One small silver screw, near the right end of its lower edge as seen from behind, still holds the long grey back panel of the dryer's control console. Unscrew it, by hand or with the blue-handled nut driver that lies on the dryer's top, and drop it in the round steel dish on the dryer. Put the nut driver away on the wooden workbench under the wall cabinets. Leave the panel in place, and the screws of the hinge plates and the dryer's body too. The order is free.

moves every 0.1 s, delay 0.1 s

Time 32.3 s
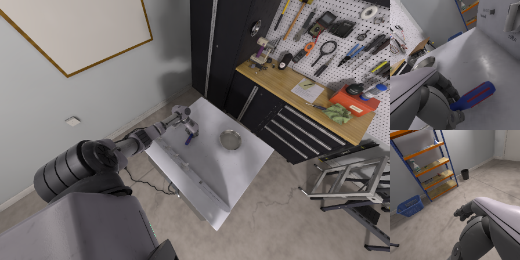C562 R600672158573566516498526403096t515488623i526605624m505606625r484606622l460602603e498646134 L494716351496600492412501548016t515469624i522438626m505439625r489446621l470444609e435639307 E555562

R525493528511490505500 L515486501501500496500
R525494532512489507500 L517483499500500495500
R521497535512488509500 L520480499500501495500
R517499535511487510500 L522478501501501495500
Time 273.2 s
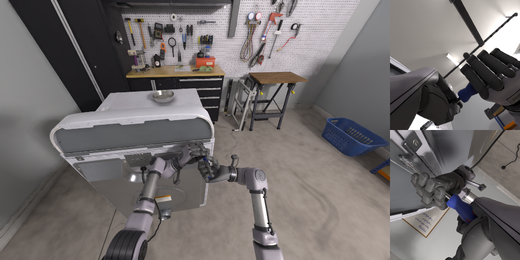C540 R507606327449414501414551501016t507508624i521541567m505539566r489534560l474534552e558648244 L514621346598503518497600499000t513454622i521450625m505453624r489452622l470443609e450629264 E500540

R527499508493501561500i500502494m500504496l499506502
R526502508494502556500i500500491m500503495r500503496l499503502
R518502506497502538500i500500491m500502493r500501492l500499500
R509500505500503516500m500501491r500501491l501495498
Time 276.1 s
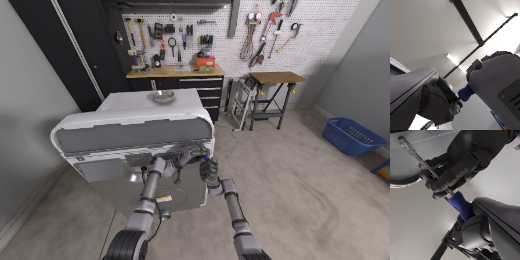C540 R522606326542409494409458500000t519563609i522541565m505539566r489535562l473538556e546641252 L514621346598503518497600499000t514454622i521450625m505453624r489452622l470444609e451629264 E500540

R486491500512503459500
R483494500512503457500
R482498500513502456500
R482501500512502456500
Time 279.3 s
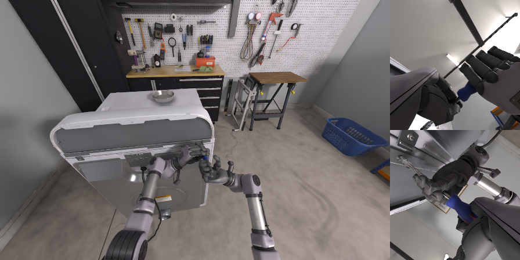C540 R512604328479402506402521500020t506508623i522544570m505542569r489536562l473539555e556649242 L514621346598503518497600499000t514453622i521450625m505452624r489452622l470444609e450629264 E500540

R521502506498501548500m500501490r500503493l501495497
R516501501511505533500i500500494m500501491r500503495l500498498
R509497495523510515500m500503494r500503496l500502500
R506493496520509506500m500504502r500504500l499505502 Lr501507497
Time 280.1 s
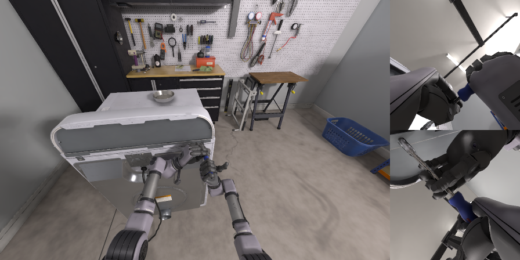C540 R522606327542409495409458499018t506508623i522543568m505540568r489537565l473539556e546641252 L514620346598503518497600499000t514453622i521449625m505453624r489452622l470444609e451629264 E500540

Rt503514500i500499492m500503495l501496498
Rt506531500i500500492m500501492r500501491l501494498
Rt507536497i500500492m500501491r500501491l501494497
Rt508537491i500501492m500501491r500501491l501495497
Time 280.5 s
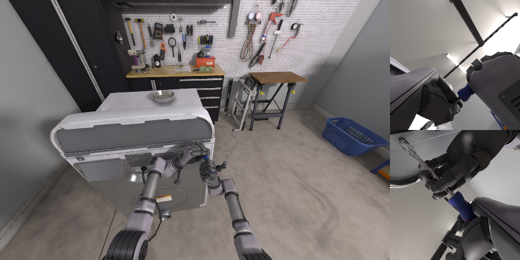C540 R522606327542409495409458499003t509522624i522541566m505539567r489535563l473536556e546641252 L514621346598503518497600499000t514453622i521450625m505453624r489452622l470444609e451629264 E500540

Rt509537482i500501491m500501490r500501491l500498496
Rt509531480m500502492r500502491l500501496
Rt507525480i500501492m500502493l499504498
Rt506523480m500503495l499505500
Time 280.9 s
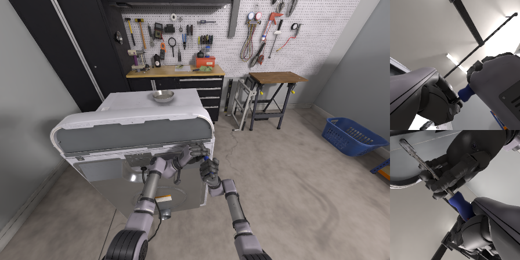C540 R522606327541409495409459500000t518558614i522540565m505537565r489534561l474533553e547641252 L514621346598503518497600499000t514454622i521450625m505453624r489452622l470444609e451629264 E500540

Rt506522480m500504496r500502493l499505502
Rt506521481m500504497r500503494l499505503
hold
hold
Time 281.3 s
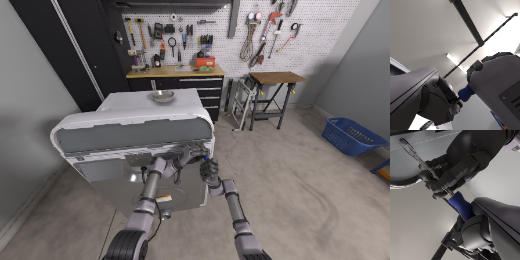C540 R522606327541409495409459499000t519563609i522541565m505538565r489534561l473539555e547641252 L514621346598503518497600499000t514454622i521450625m505453624r489452622l470444609e451629264 E500540

R496491502509505484500
R487489500512504466500
R484491500513503457500
R484494500512503459500t506520481i500502498m500504497r500503496l501494498
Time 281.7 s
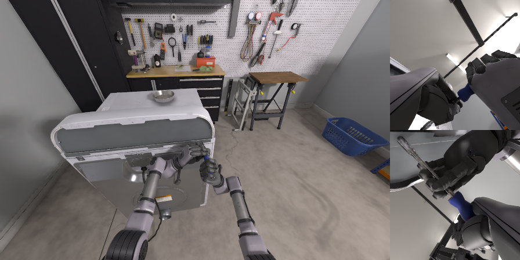C540 R518605326518402491402482498000t519563608i522541564m505538565r489535562l472540555e551642251 L514621346598503518497600499000t514453622i521450625m505453624r489452623l470444609e451629264 E500540

R489495501510503473500i500503497m500505498r500503495
Rm500505499l501494497
Rt506519481m500506500l501496497
Ri500503496m500506501l500498497
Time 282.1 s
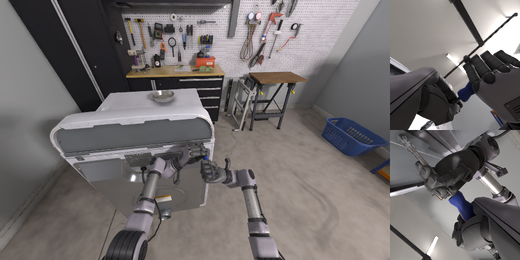C540 R512604325481403485402519498000t520564606i522540564m505537564r489534561l474534554e556643250 L514621346598503518497600499000t514454622i521450625m505453624r489452622l470444609e451629264 E500540

R499496503507502495500t506519482m500507502r500503495l500502498
R493498502509501481500
R486501501511500466500
R484504501512500459500
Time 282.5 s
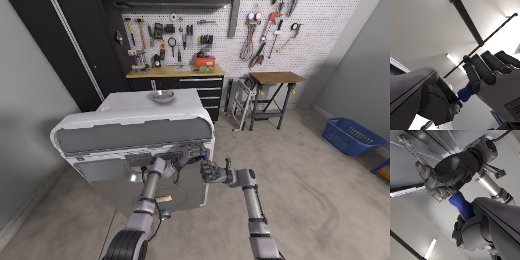C540 R511605325474405483404527498000t520565605i521540564m505538565r489534561l473535553e557643250 L514621346598503518497600499000t514454622i521450625m505453624r489452622l470444609e451629264 E500540

R485505501511500461500
R489502502509500474500
R494499503
R497498503507499495500
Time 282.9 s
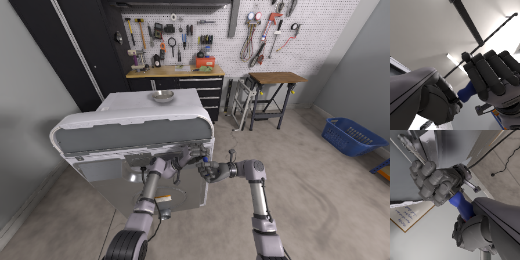C540 R504609324434428478426567501000t520565605i521540564m505538565r489535561l473535553e558642252 L514621346598503518497600500000t514454622i521450625m505453624r489453622l470443609e450629264 E500540

hold
R496498503507499494500
R492503503508498481500
R489509502510498466500
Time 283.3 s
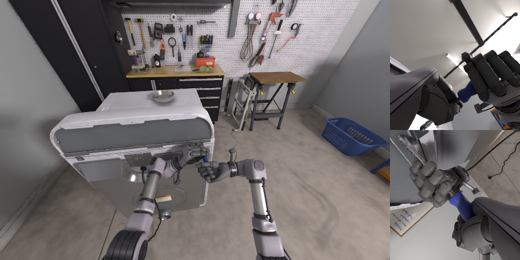C540 R504609324432430478428570502000t520565605i521540564m505538565r489535561l473535553e558642252 L514621346598503518497600499000t514454622i521450625m505453624r489453622l470443609e450629264 E500540

R489514502511497459500
R490514502511497461500
R493509503508497474500
R495503503506497487500
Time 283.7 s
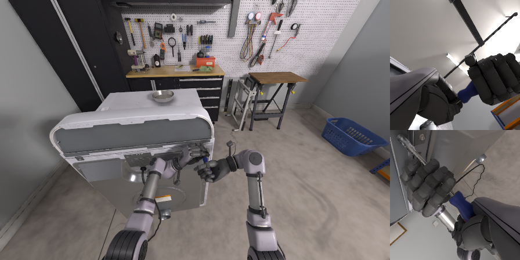C540 R500616323408471474468594507000t520565605i521540564m505538565r489535561l473535553e551637257 L514622346598503518497600499000t514454622i521451625m505453624r489453622l470443609e450629264 E500540

R497501503505496495500
hold
Rt501503501i500503499m500504498r500504497l500502502
Rt493472515i500504498m500505498l499503504
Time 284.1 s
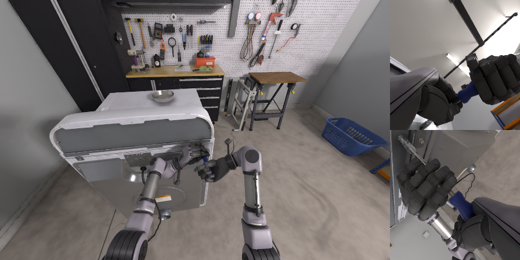C540 R499617323406480474477597509000t520565605i521540564m505538565r489534561l473535553e548636258 L514622346598503518497600499000t514454622i521451625m505453624r489453622l470443609e450629264 E500540

Rt493468515m500505499l499504504
Rt492466512r500504496l499504503 Ll500501500
Rt493468505i500505499m500507502r500503496l500502500
Rt495475502m500508503r500503495l500500498 Ll500501500
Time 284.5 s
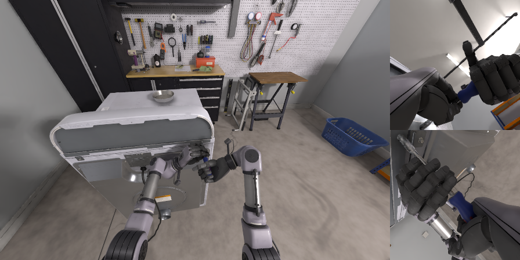C540 R499617323406480473477597508000t512533622i521539564m505537564r489534561l473538557e548636258 L514622346598503518497600499000t514454622i521451625m505453624r489453622l470443609e450629264 E500540

Ri501505500m500508503l500498495
Rm500508503l501497495
Rm500508503l501497496
hold
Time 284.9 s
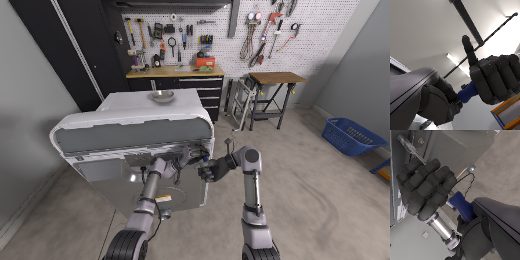C540 R499617323406480474478597508014t507509624i521539565m505537565r489534561l473536554e548636258 L514622346598503518497600499000t514454622i521450625m505453624r489453622l470443609e450629264 E500540

hold
R497497508501506505500
R499493512497515514500
R504488512493514531500
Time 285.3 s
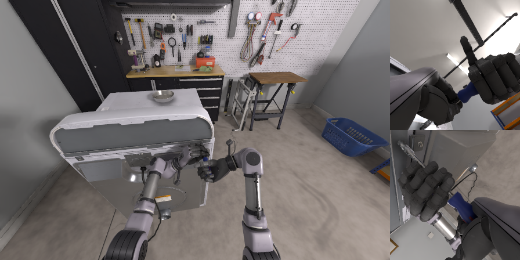C540 R499616324405474482473596509016t507508624i521540566m505538567r489534560l473535552e549638256 L514621346598503518497600499000t514454622i521450625m505453624r489453622l470443609e451629264 E500540

R510482510491508547500
R518482509491503557500 Ll500501500
R523484509492500560500i500501494m500500492r500505498l500502504
R526490509492500560500i500500492m500500491r500505499l499503504 Ll500501500
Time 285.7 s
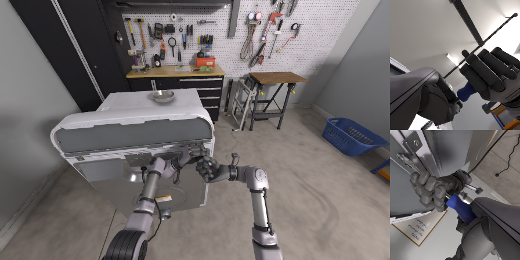C540 R505607327440420500420560503019t507508624i522542568m505542570r489535560l473535552e557647246 L514621346598503518497600499000t514453622i521450625m505453624r489453622l470443609e450629264 E500540

R527493509493500561500i500500492m500500491l499504504 Ll500502500
R527499508493500561500i500500491m500501490r500504497l499504503
R526502507496501556500r500503496l500502501
R519502501510506537500i500501492r500502494l500499497 Ll500502500
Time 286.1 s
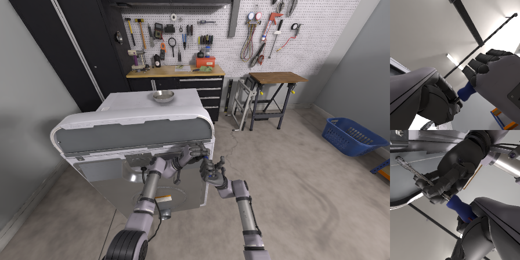C540 R518604329520403512402480498016t507508624i521541566m505538563r489537562l473539558e552649242 L514621346598503518497600500000t514453622i521450625m505453624r489453622l470444609e451629264 E500540

R511497496522512518500 Ll500502499
R508495497520511506500i500502498m500504501r500502494l500497495 Ll500503499
Ri500504497m500508503r500503494l500497495
R506495502l500498495 Ll500501500
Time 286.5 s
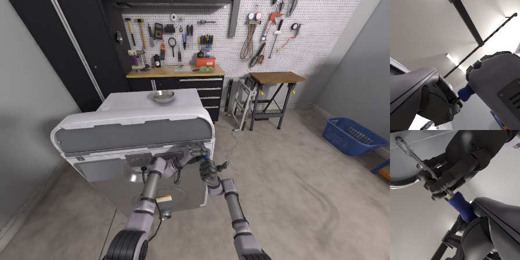C540 R522606326543410495410457498015t507508624i521541567m505537563r489535562l473536554e546641252 L514621346598503518497600500000t514453622i521450625m505453624r489453622l470445609e451629264 E500540

Ri500502495m500508503r500502492
Ri500501493m500508503l500500498
R504494503506506497500i500500492m500508503r500502491l500502500 Ll500502499
R497492502509505482500
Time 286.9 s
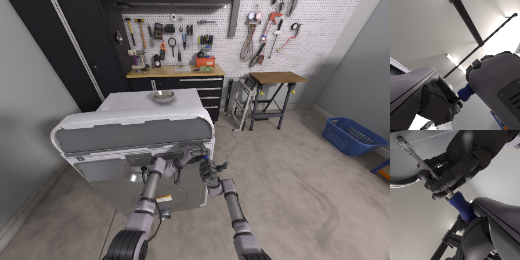C540 R522606326543410495410457499016t507508624i521541567m505538566r489535561l473535553e546641252 L514621346598503518497600500000t514453622i521450625m505453624r489453622l470445609e451629264 E500540

R489490501511504465500
R485492500513504455500 Ll500501500
R485496500513504457500i500504498m500499491r500505498l500500503
R491496502510504470500m500500490r500506500l500500504
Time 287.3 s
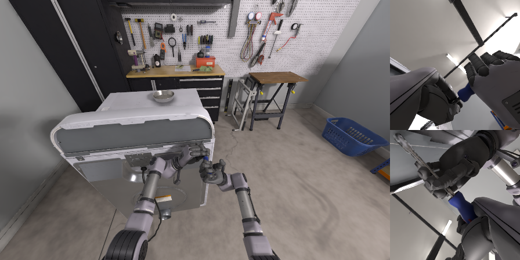C540 R514604325498401487400502496016t507508624i521538564m505541571r489534559l473536553e553643251 L514621346598503518497600500000t514454622i521450625m505453624r489452622l470445609e451629264 E500540

Ri501506502r499507503l500501505
Ri501507502r499507504
hold
R502497504506506494500r499507503l500501498
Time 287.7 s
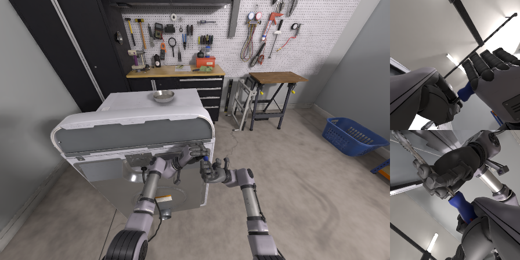C540 R512604325484403484402517494016t507508624i521540568m505538568r489533562l473536557e556642251 L514621346598503518497600500000t514454622i521450625m505453624r489452622l470445609e451629264 E500540

R498499503508506485500
R494500503509505476500
R492501503509504470500
R490502503509503472500
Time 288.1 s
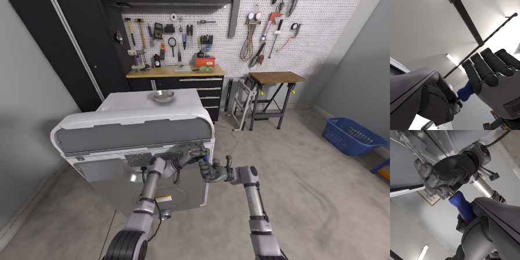C540 R509605324465409480407537497017t507508624i522542568m505538565r489537566l473537556e558642251 L514621346598503518497600500000t514453622i521450625m505453624r489452622l470445609e451629264 E500540

R493501503508503482500i500500492l500498497
Ri500500491l500498496
R500497504506502496500i500500491m500504498l500497496
R500497504i500500491
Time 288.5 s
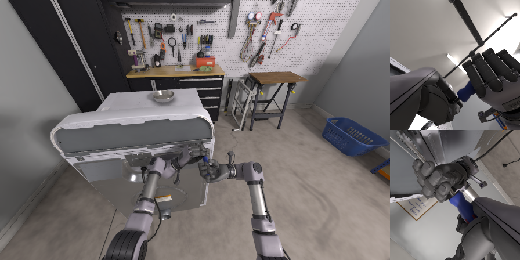C540 R506607324448418478416554499016t507508624i521541568m505537563r489535564l473536554e559642252 L514621346598503518497600500000t514454622i521450625m505453624r489452622l470445609e451629264 E500540

Rl500500498
R501497505504502499500i500500491l500502500
R503496509496507504500
R506496513487512511500
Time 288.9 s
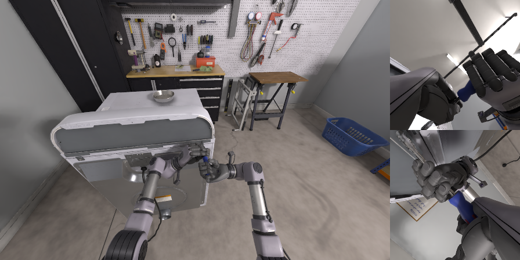C540 R506606324448417480415553498015t507508624i521539565m505537563r489535564l473536553e559642251 L514621346598503518497600500000t514453622i521450625m505453624r489452622l470445609e451629264 E500540

R512496513485510523500i500504498l500501502
R518496512487507534500i500505499r500503498l500501503
R521497510491504540500r500502496l500500504
R521500509494503542500i500503496r500501495
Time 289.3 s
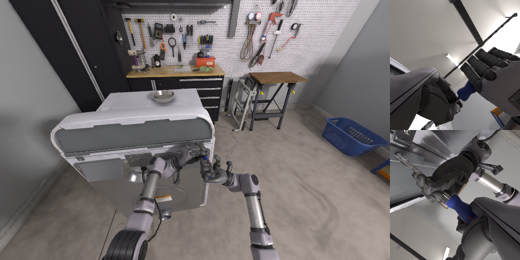C540 R512604328483402506402517498016t507508624i521541568m505538563r489537564l473537555e557648244 L514621346598503518497600500000t514453622i521450625m505453624r489452622l470445609e451629264 E500540

R521502508495503542500i500501493r500501495l500499500
R519503506498503539500i500500492m500503497l500499497 Ll500502500
R514501501511506527500
R509496495523512513500
